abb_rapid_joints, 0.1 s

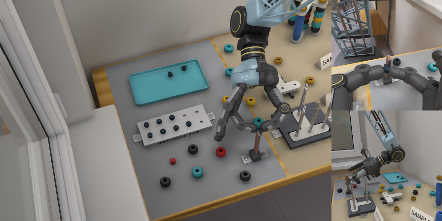R joints 0 53 16 96 12 90 -69, 504 188 871, -87 18 -46, 20 98 0, 7, tips 0 -17 158, 30 94 176, 0 14 161, -30 95 176. Torso joints 447. Base. Camera -47 462 1715, 62 -6 -78, -19 -98 -8
MoveAbsJ [0.1,52.7,16.0,96.4,12.4,90.0,-68.6], vmax, fine, tool0;
g_MoveTo 7.3;
Set_thumb [0.0,-16.6,158.1];
Set_index [30.3,94.1,176.2];
Set_middle [0.0,14.0,161.0];
Set_ring [-30.3,95.0,176.4];
Set_torso [447.2];
Set_base [0.0,0.0,0.0];

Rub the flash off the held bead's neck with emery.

MoveAbsJ [0.1,52.2,16.2,96.7,12.6,90.4,-68.4], vmax, fine, tool0;
g_MoveTo 0.0;
Set_thumb [0.0,-7.6,152.8];
Set_index [30.3,94.2,176.2];
Set_middle [0.0,-0.9,152.8];
Set_base [-0.1,0.0,0.0];
